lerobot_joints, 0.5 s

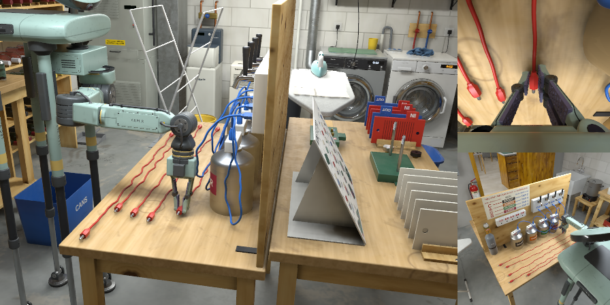R joints 82 97 -93 83 89 -88 91, 674 -412 827, 0 -15 -99, 100 1 0, 15. Torso joints 614. Base. Camera 1013 -1553 1458, -16 92 -36, 98 18 3
{"j1.pos": 81.7, "j2.pos": 97.4, "j3.pos": -92.6, "j4.pos": 83.4, "j5.pos": 88.9, "j6.pos": -88.2, "j7.pos": 91.3, "grip.pos": 13, "t1.pos": 613.8, "forward.pos": 0.0, "left.pos": 0.0, "turn_left.pos": 0.0}

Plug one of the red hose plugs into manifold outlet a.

{"j1.pos": 92.4, "j2.pos": 100.8, "j3.pos": -89.4, "j4.pos": 94.6, "j5.pos": 92.1, "j6.pos": -89.8, "j7.pos": 91.8, "grip.pos": 0, "t1.pos": 613.6, "forward.pos": 0.0, "left.pos": 0.0, "turn_left.pos": 0.0}
